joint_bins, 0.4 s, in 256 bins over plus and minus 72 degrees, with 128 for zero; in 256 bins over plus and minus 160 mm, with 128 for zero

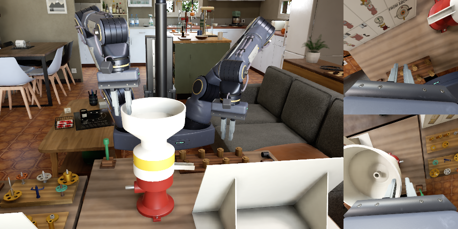R joints -16 24 1 73 -17 86 27, 497 -161 328, 2 6 -100, -16 -99 -6, 24. L joints 21 27 44 100 -40 73 7, 442 179 202, 0 0 -100, -50 -86 0, 14. Torso joints 467. Base. Camera 1280 -121 614, -93 12 -36, 13 99 0

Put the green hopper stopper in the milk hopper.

127 128 128 123 128 133 127 55 128 128 128 128 128 128 128 32 128 128 128 128
